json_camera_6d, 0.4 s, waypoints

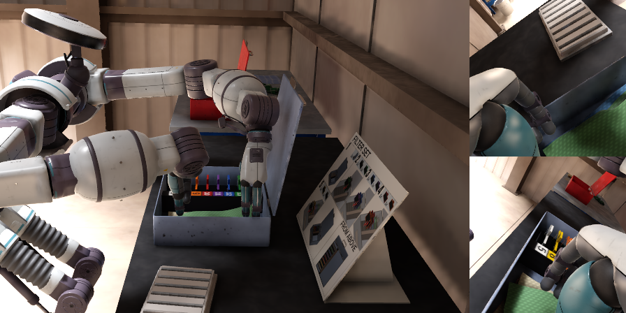R -143 121 1390, -5 87 49, -4 -49 87, 32, tips 21 32 153, 30 85 154, 6 84 154. L 38 129 1395, -4 86 50, -2 -50 87, 31, tips 21 -32 153, 30 -84 155, 6 -83 154. Base. Camera 1535, 3 -94 -34
{"right": {"position": [-0.143, 0.121, 1.390], "rotation": [-0.998, -0.023, -0.057, -0.038, -0.495, 0.868], "gripper": 0.032, "thumb": [0.021, 0.032, 0.153], "index": [0.030, 0.085, 0.154], "middle": [0.006, 0.084, 0.154]}, "left": {"position": [0.038, 0.129, 1.395], "rotation": [-0.999, -0.027, -0.034, -0.016, -0.501, 0.865], "gripper": 0.031, "thumb": [0.021, -0.032, 0.153], "index": [0.030, -0.084, 0.155], "middle": [0.006, -0.083, 0.154]}, "base": [0.000, 0.000, 0.000]}

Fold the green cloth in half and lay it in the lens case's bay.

{"right": {"position": [-0.142, 0.104, 1.373], "rotation": [-0.998, -0.021, -0.055, -0.038, -0.480, 0.876], "gripper": 0.040, "thumb": [0.021, 0.028, 0.153], "index": [0.030, 0.088, 0.154], "middle": [0.006, 0.089, 0.154]}, "left": {"position": [0.038, 0.112, 1.377], "rotation": [-0.999, -0.034, -0.036, -0.015, -0.485, 0.874], "gripper": 0.040, "thumb": [0.021, -0.029, 0.153], "index": [0.030, -0.086, 0.154], "middle": [0.006, -0.091, 0.155]}, "base": [0.000, 0.000, 0.000]}
